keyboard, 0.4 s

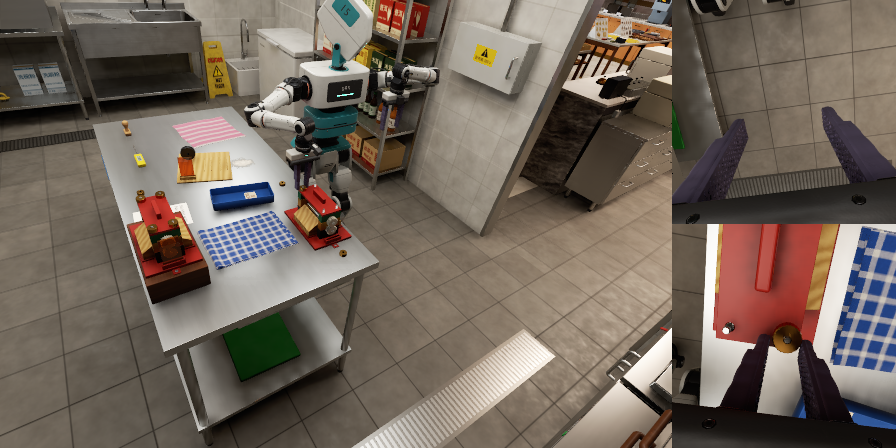R -56 852 1272, 0 100 -1, -83 -1 -56, 31. L 337 739 1685, 0 100 0, 84 0 54, 80. Base. Camera 1005, 6 63 77, 99 -10 0

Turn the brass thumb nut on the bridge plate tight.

R> d6 s23 q2 x1
